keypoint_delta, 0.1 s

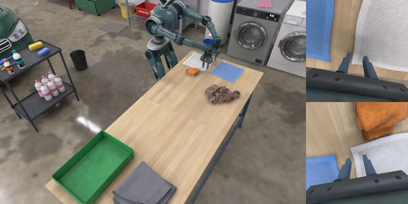R 456 1319 1835, -4 100 3, -81 -4 59, 33. L 562 1319 1982, -5 100 2, -81 -5 59, 34. Base. Camera 1350, -3 69 72, 100 4 0

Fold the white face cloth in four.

R498513501501500500501500500 L501512500501500500501500500 B500500500
